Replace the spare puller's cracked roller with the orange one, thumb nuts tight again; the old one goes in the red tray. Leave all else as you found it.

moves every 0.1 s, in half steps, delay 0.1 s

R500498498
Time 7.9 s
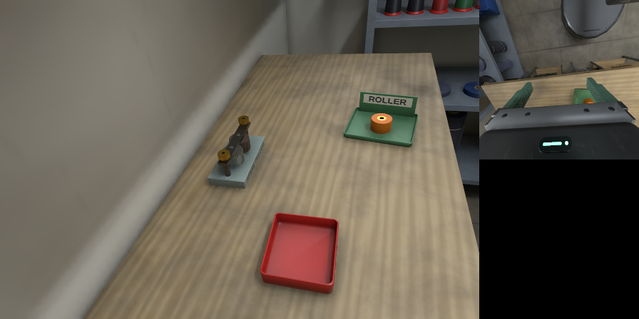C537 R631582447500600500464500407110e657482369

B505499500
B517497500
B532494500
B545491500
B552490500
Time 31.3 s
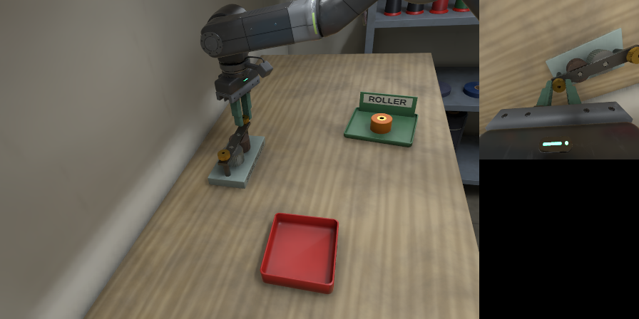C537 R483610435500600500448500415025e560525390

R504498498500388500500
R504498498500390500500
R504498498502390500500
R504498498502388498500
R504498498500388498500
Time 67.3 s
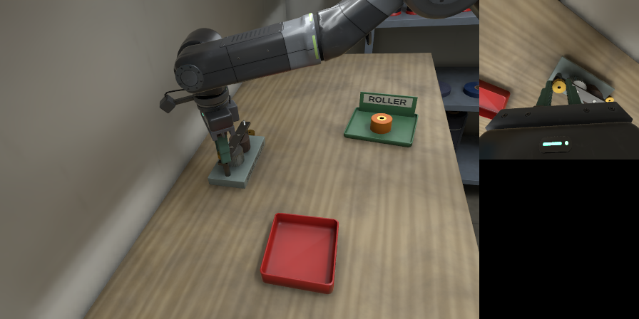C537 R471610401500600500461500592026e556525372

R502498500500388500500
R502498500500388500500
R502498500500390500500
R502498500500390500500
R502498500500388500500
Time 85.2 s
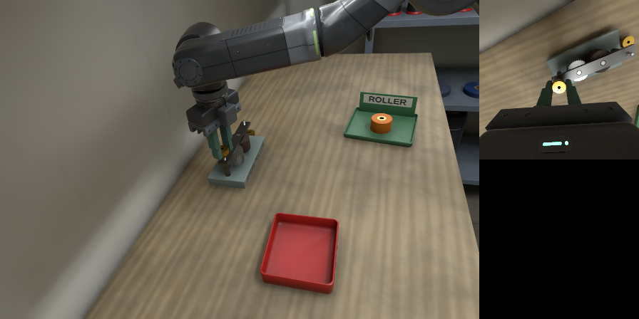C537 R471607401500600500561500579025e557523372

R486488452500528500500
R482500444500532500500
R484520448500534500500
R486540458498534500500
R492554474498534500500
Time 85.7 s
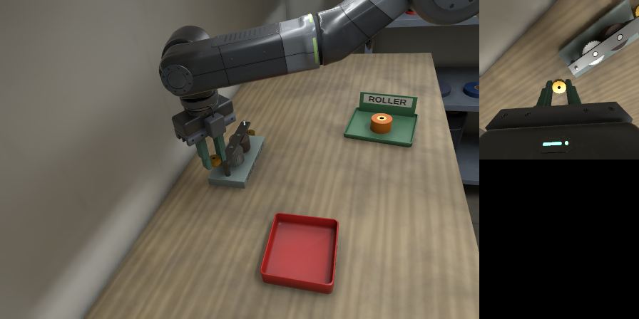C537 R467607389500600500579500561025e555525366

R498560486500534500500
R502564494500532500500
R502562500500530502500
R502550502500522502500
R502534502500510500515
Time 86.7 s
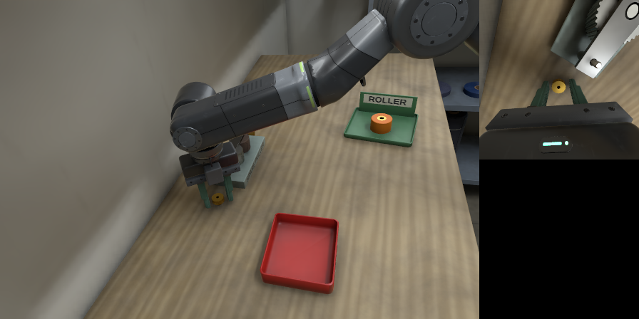C537 R466628385500600500596500528040e549534364

R502474502500502500500
R502446502500506500500
R504422506500516500500
R508416516500528500500
R514422538500536500500
R522440558500536500500
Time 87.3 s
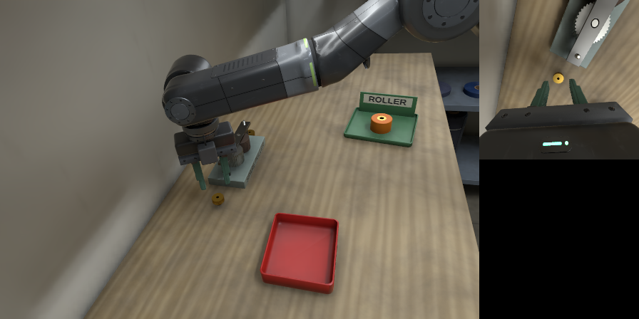C537 R467614386500600500599500517040e553528365

R529468576500536500500
R533488586500536500500
R533498590500534500500
R533498584500532500500
R529498570500528500500
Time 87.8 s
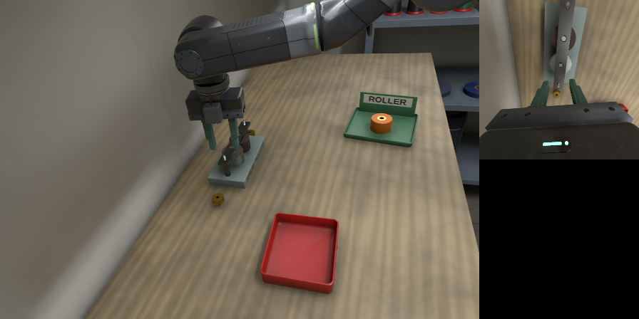C537 R473606407500600500599500483040e557523375

R520498552500522500500
R510498526
R504498508
hold
hold
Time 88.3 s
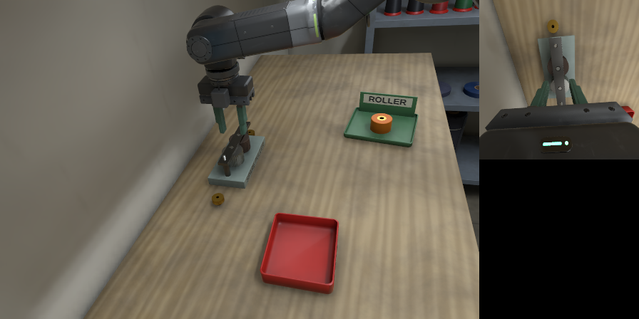C537 R477606418500600500595500468040e559522381

R502516498
R502532498
R502536500
R502528500
R502516500
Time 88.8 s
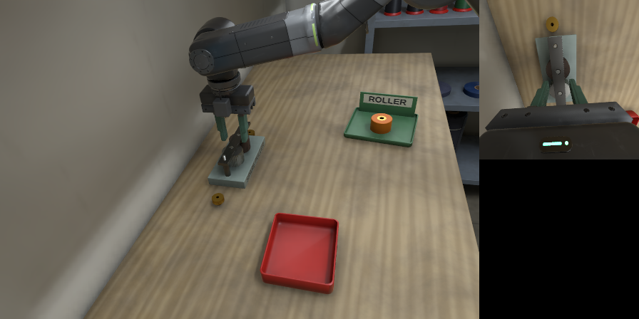C537 R477612418500600500595500468040e558524381

hold
hold
R502498500500500500460
hold
hold
hold
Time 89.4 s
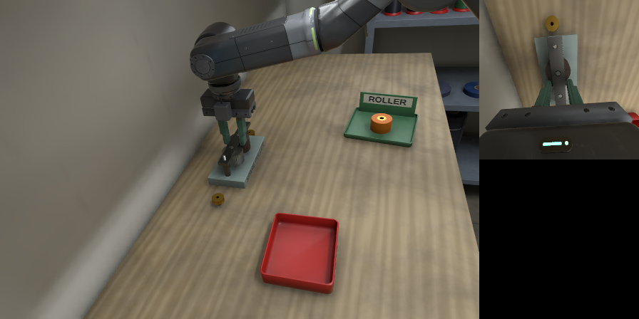C537 R477614418500600500595500468024e557525381

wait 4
R502488500
R502478500
R502470498
R506466498
R522466492
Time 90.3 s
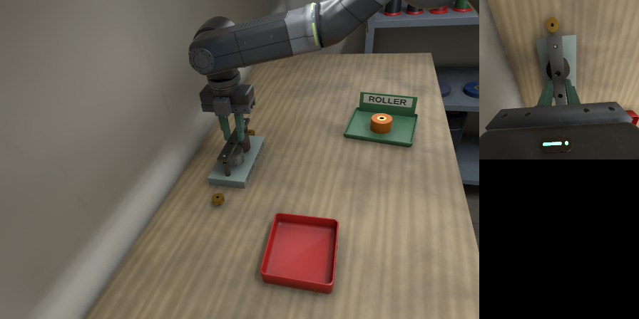C537 R477610418500600500595500468023e558524381

R544472486
R570486475
R586504471
R576538473
R554570482
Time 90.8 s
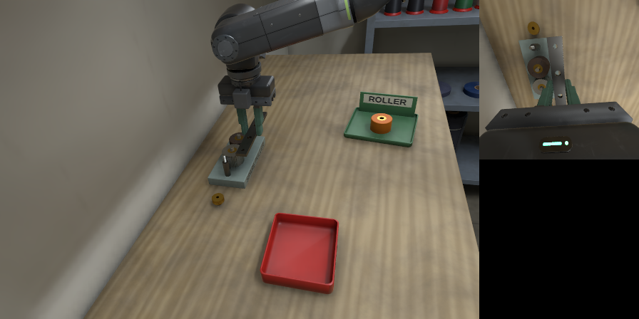C537 R491606413500600500595500468023e569510378

R528588490
R512582496
R504562500
R504542500500500500515
R502520500
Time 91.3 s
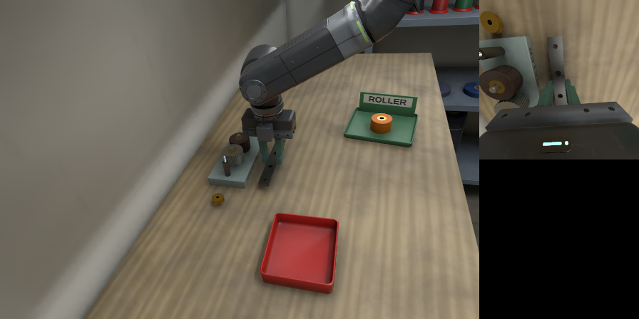C537 R498627411500600500595500468023e566513378

hold
hold
hold
hold
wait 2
R502476500
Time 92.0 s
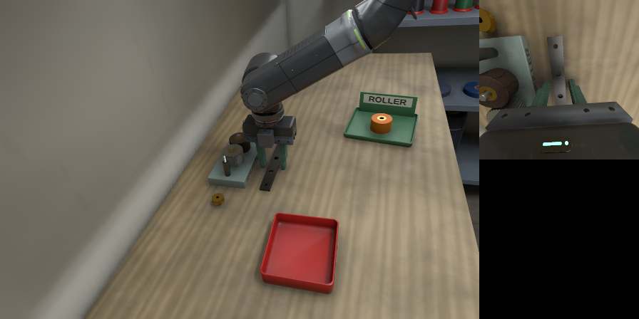C537 R498629411500600500595500468038e565515378

R502450500500500500528
R500426502
R492416506
R474422520
R454436534
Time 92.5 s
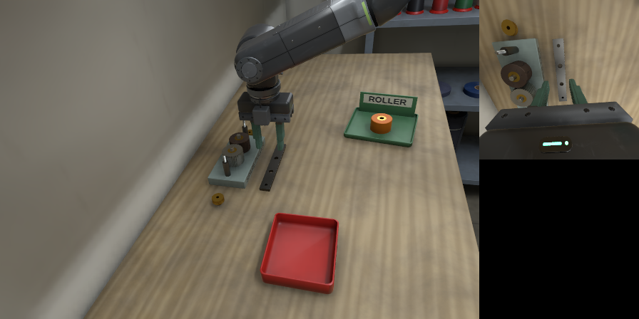C537 R497613412500600500595500468051e570509377

R438466545
R434488547
R446500540
R462500528
R482498514
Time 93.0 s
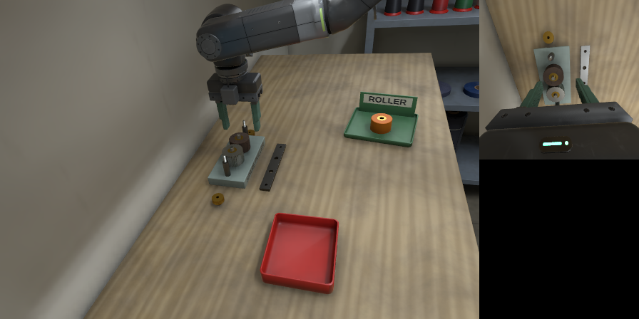C537 R481607423501600500595499468066e561520383

hold
hold
hold
R500514500
R500530500
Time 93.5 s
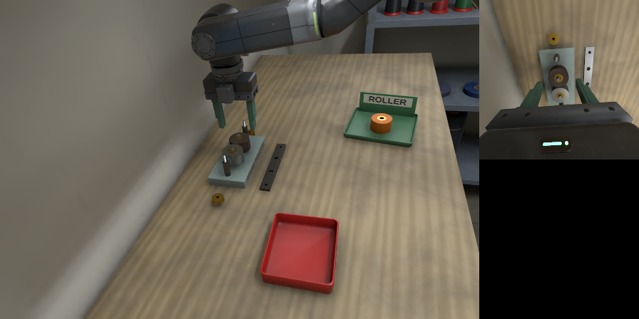C537 R480607424500600500595500468066e560523384

R500542498
R500546498
R502540500
R502528500
R502514500
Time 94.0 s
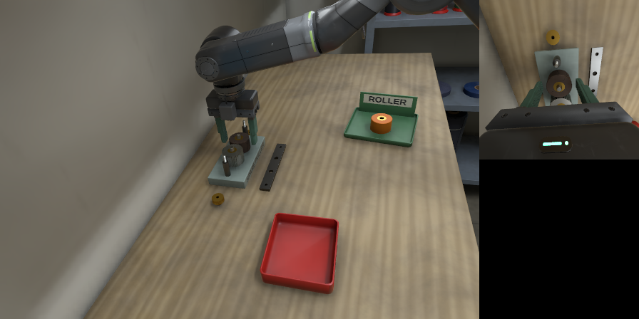C537 R479618424501600500595499468066e557527385

hold
hold
R502496500500500502460
R502498500500500502460
R502498500500500500460
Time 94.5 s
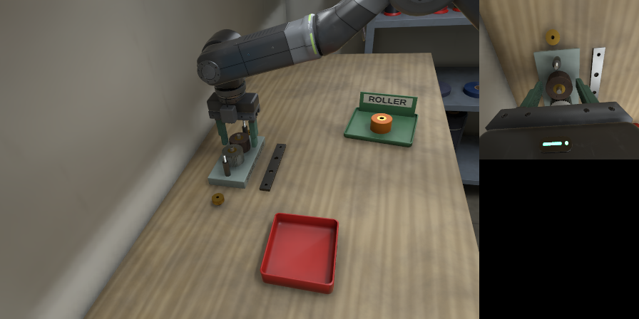C537 R479619424500600500595500468065e557527385

R502500498500500500460
R502498498500500500490
R502498498500500500490
R502498500500500500490
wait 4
R502488500
R502478500
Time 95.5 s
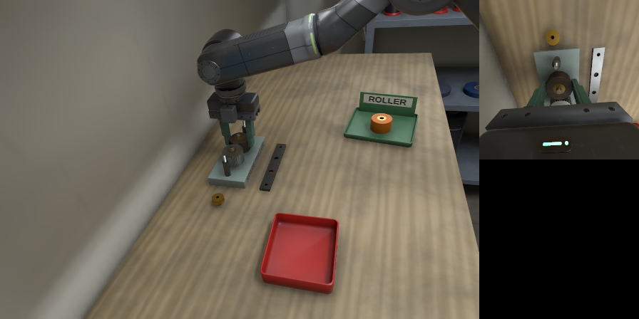C537 R479619424500600500595500468049e557527385

R502468498
R502462498
R502456500
R502452496
R508454480
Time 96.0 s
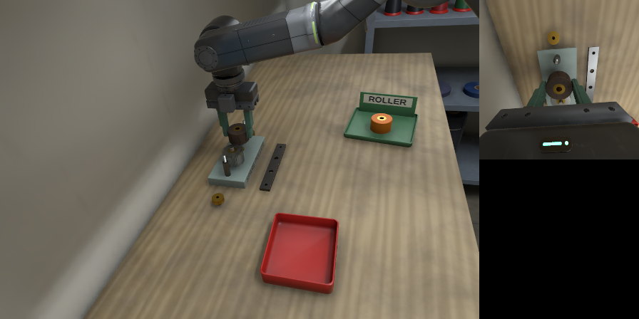C537 R479611424500600500595500468049e559524384

R516456460
R525470434
R531486414
R533496402
R535498402
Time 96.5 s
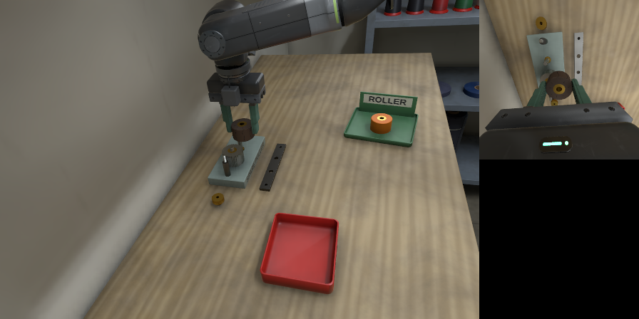C537 R484603411500600500595500468049e565514377

R535498404
R535496404
R535496404
R535498404
R535498404
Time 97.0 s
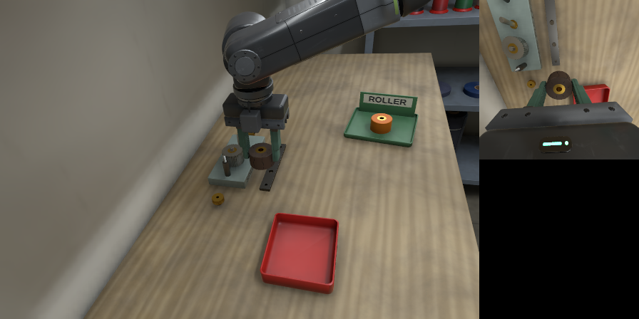C537 R493603384500600500595500468049e574503363

R533498404
R533500404
R535508406
R531522416
R525540432
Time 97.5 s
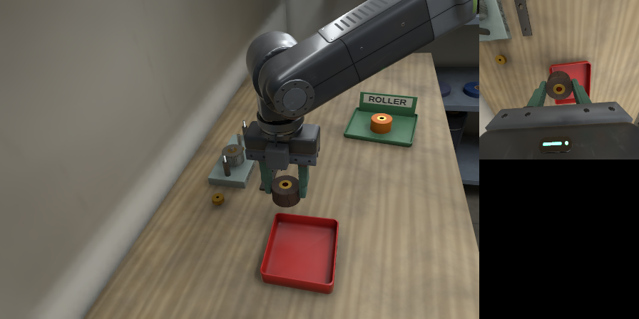C537 R502604358500600500595500468049e582497352

R516546460
R508542484
R504522496
R504506500
hold
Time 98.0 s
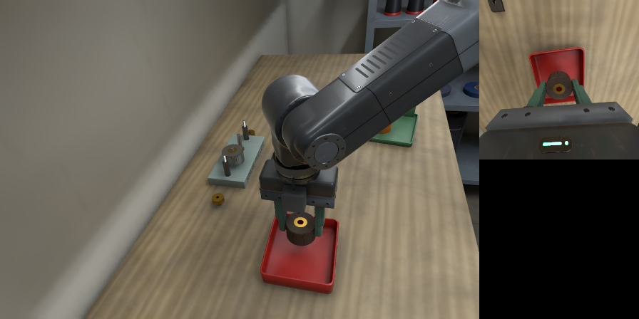C537 R506614348500600500595500468049e580500346

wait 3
R502496502
hold
hold
R502498502
hold
hold
R506510494
R510524488
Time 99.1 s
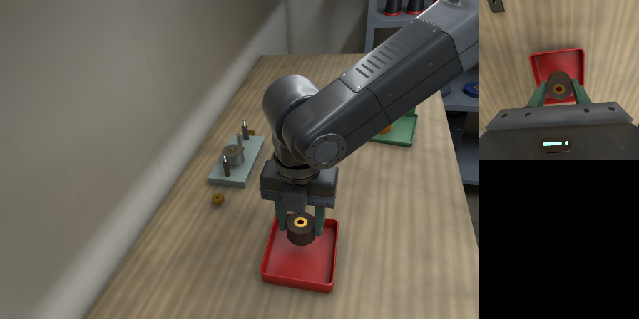C537 R506614348500600500595500468049e580500347

R510536490
R506540496
R504536498
R502526500500500500515
R502510502
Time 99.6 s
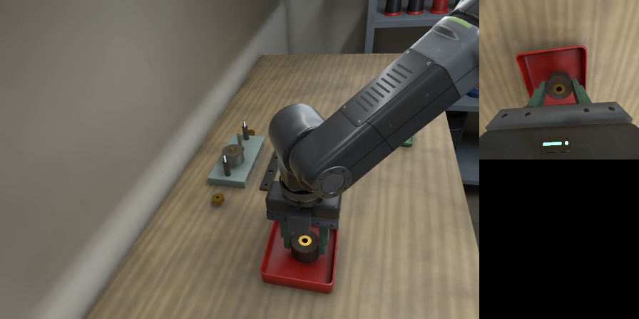C537 R507624346500600500595500468049e576503345

hold
hold
R502500500
hold
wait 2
R502472502500500500504
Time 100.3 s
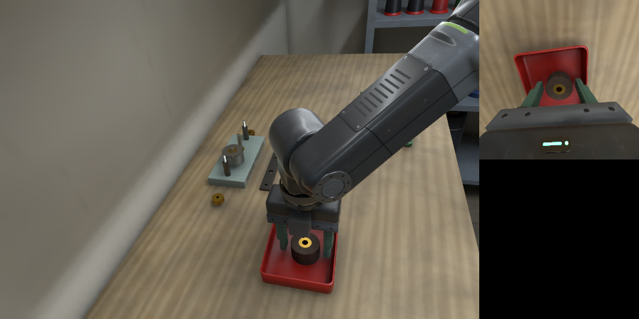C537 R507625346500600500595500468064e575504344

R506444506
R520430526
R536436550
R551458572
R561482585
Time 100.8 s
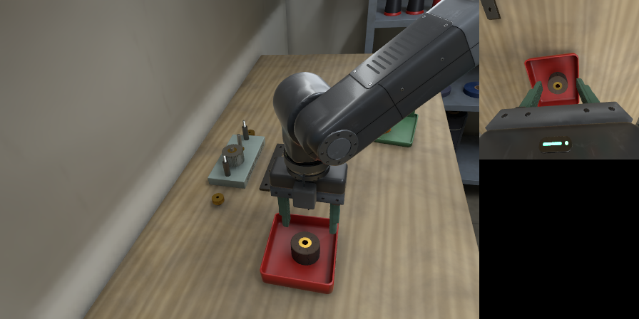C537 R511613351500600500595500468068e584497348

R563496591
R565498593
R565498591
R565498591
R565500591
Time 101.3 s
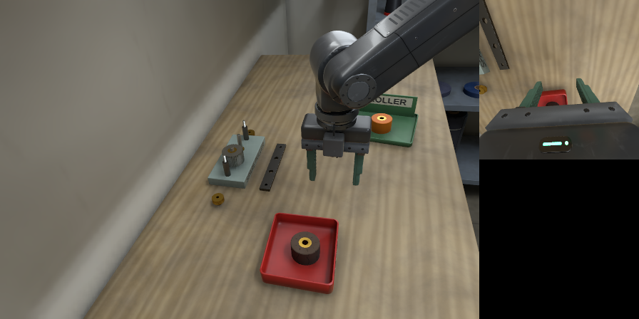C537 R527611375500600499595500468068e594490360

R565500593
R565498591
R563498591
R565498591
R565498591
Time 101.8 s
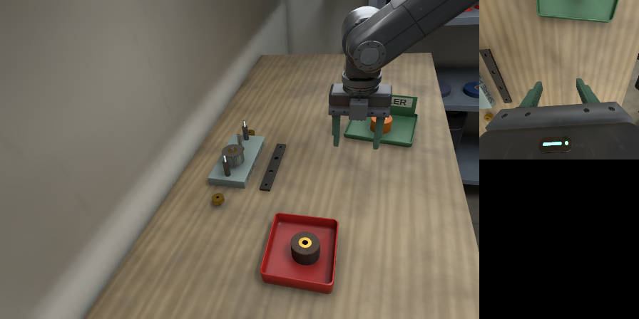C537 R544611401500600499595500468068e602487370

R563500591
R563500591
R561500589
R559498583
R547500568
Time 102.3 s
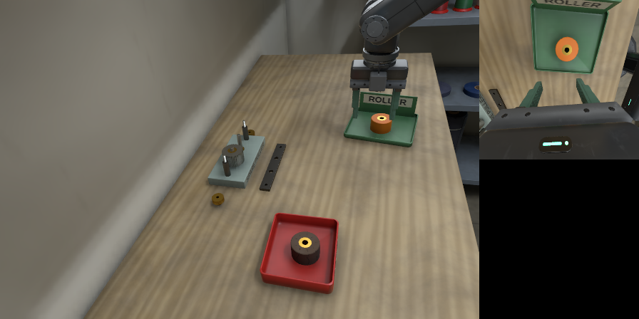C537 R561611426500600499595500468068e607486381

R532500548
R518498524
hold
hold
R500500498
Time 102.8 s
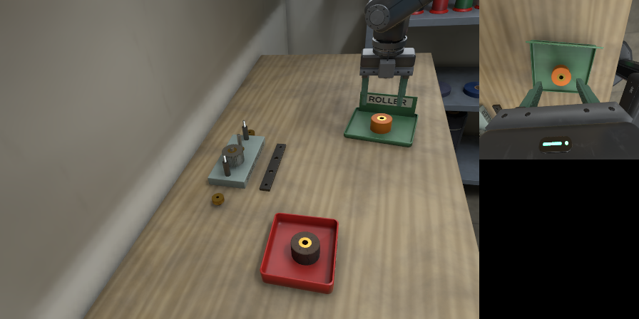C537 R568611437500600500595500468068e609487386

hold
hold
hold
R500500496
hold
hold
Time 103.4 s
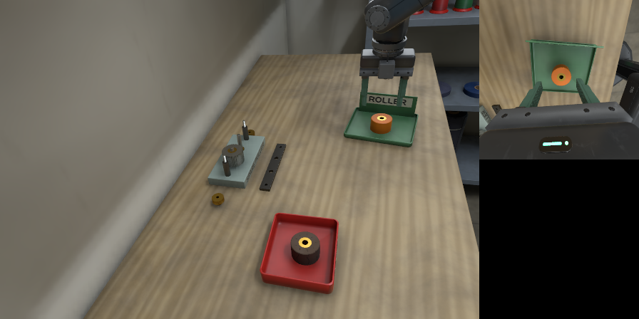C537 R568611436500600500595500468068e609487386

R500498500
hold
R504508498
R508524494
R508540494
R506550496
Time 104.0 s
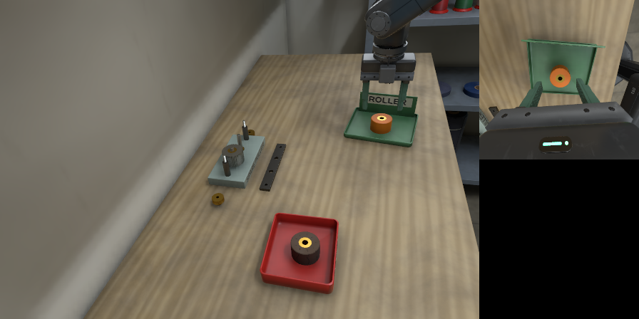C537 R569614436500600500595500468068e608487386

R504552498
R502542500
R500524500
R500508498
hold
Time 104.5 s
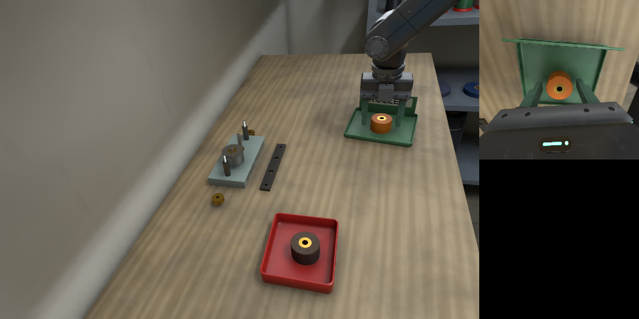C537 R569625436500600500595500468068e601492392

hold
R502500500500500500460
R502500500500500500460
R502498498500500500460
hold
R502498498500500500460
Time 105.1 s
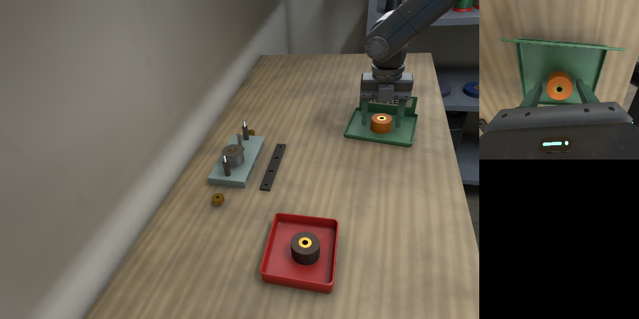C537 R569625436500600500595500468067e601492392

R500500500500500500460
R500500500502500502490
R500500500502500502490
R500500500500500500490
hold
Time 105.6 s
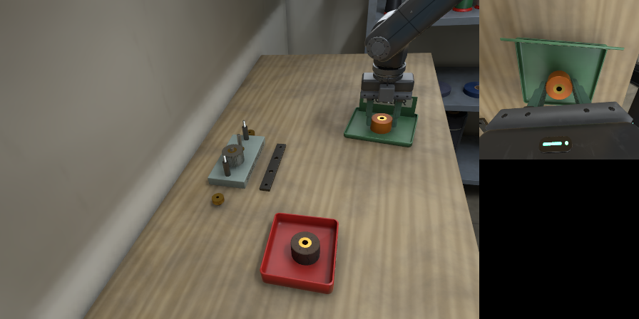C537 R569625436500600500595500468049e601491392

hold
hold
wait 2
R500478498
R498454498
R488430496
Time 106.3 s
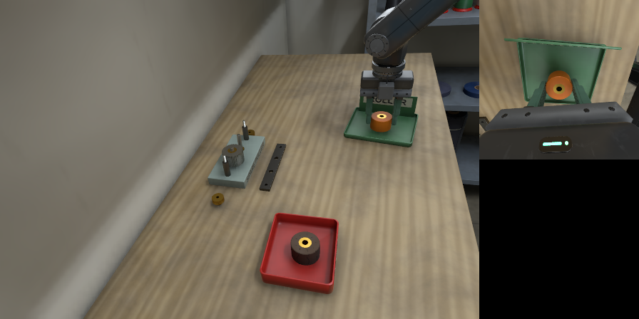C537 R569622436500600500595500468049e602491391

R474418496
R450424492
R426442489
R410466489
R402484489
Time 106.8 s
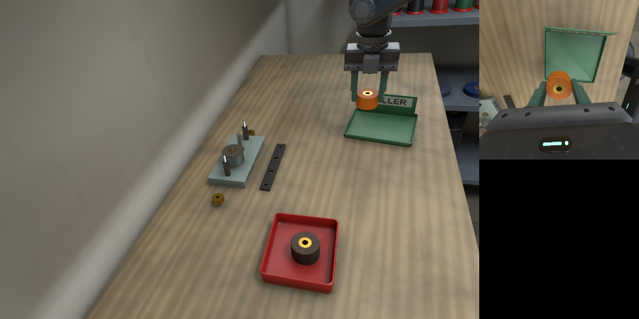C537 R556604434500600500595500468049e607487383

R400494487
R400496485
R400498485
R400498487
R400498487
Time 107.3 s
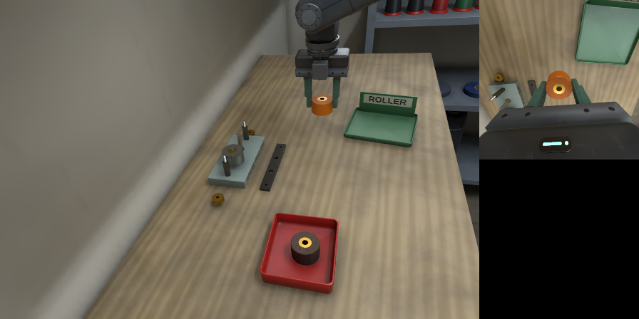C537 R528603430501600500595499468049e592494384

R400498487
R400498487
R400498487
R402498487
R402500487
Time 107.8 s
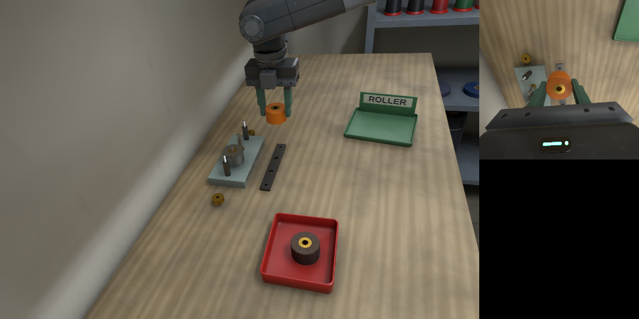C537 R500603427501600500595499468049e575506384

R410502489
R422506489
R446514492
R472520496
R492514498
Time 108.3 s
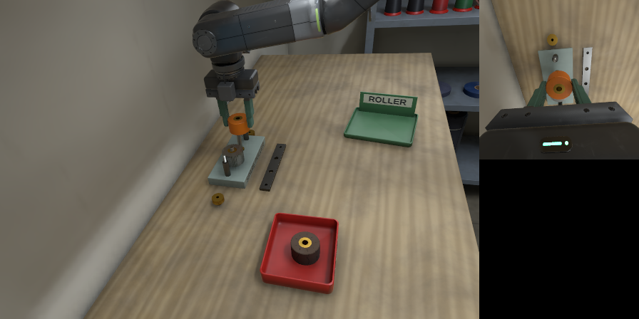C537 R480606424501600500595499468049e561521384

hold
R502498500
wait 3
R502496500
hold
R504496500
hold
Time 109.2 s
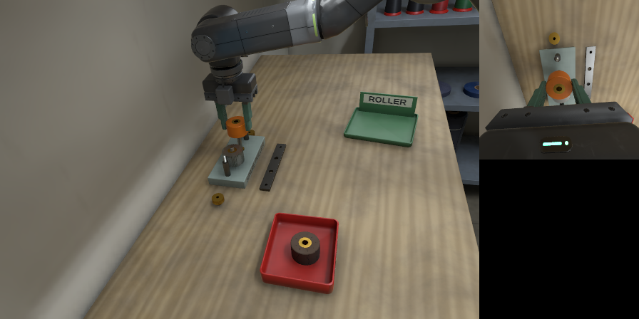C537 R479607424500600500595500468049e559523384

hold
hold
R500502500
R500506500
R502510498
R502512498
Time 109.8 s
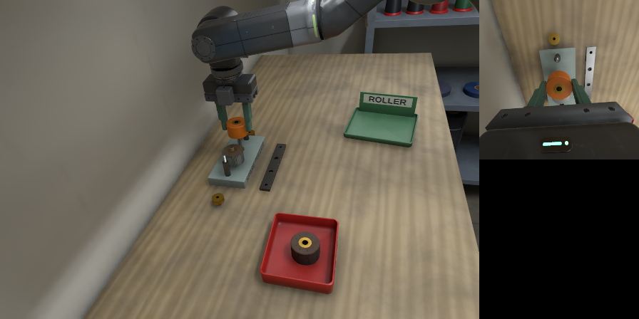C537 R479608424500600500595500468049e559523384

R502512500
R502512500
hold
hold
hold
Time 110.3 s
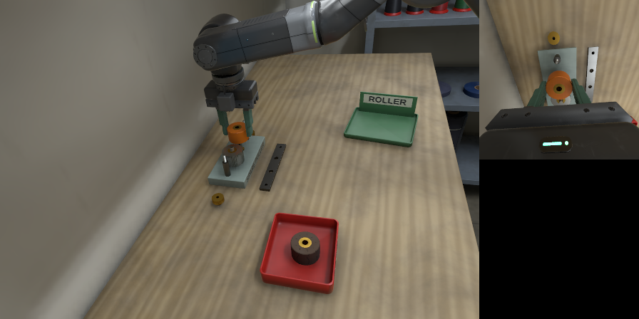C537 R479612424500600500595500468049e558524384

R502508500
R502518500
R502524500
R502522500
R502520500
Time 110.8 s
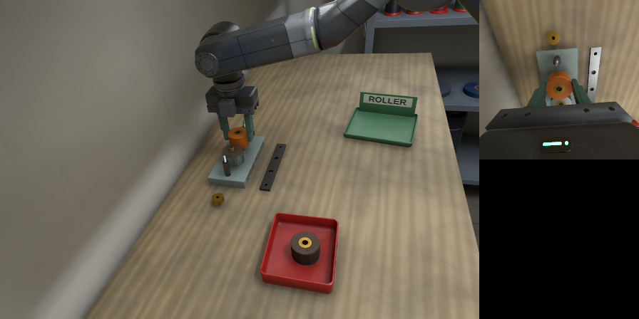C537 R479616424500600500595500468049e558526385

R502518500500500500513
R502510500
hold
hold
hold
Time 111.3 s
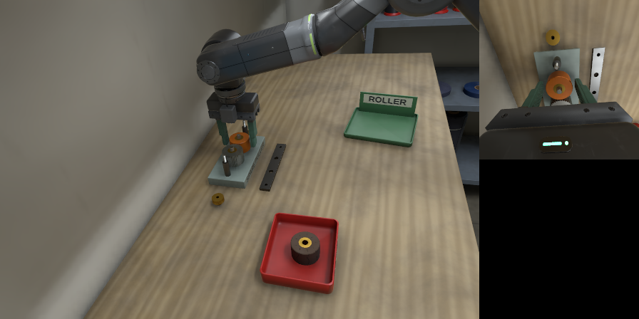C537 R479619424500600500595500468062e557527385

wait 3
R502478498
R506456496
R522446484
R544454470500500500478
R564472457
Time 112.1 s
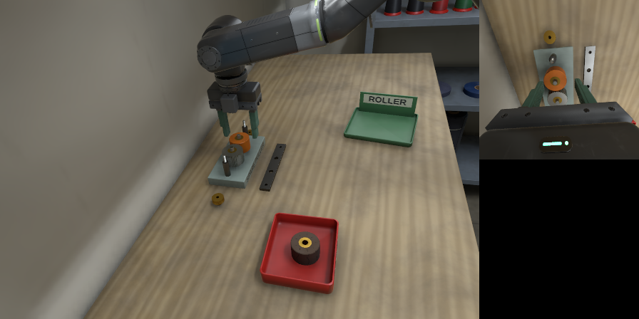C537 R482611422500600500595500468062e560523384

R572494451
R564522455
R550542464500500500500
R530548480
R512540494
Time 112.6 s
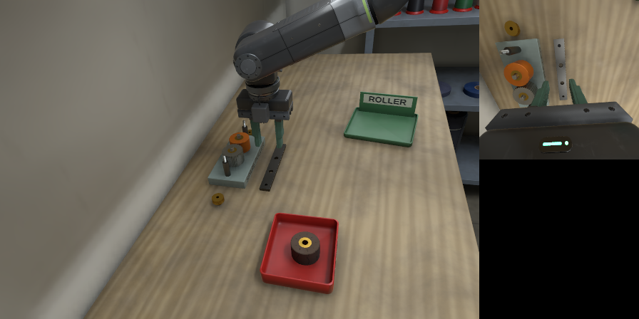C537 R498615411500600500595500468040e570509377

R504524500
hold
hold
hold
R500520500
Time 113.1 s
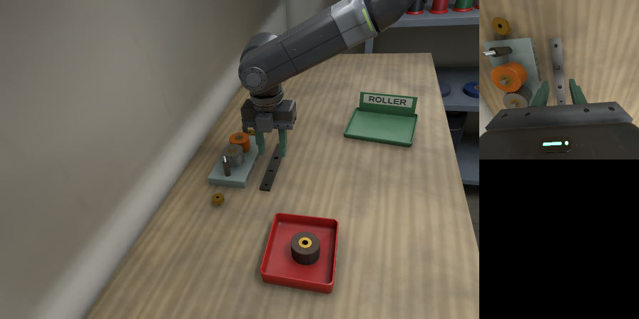C537 R499619411500600500595500468040e569510377

R500540500
R502544498
R502536498
R502520500
hold
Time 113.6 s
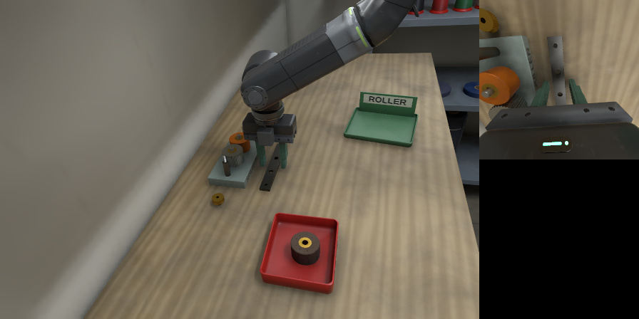C537 R498629411500600500595500468040e565514378

hold
R502498500500500500460
hold
hold
hold
hold
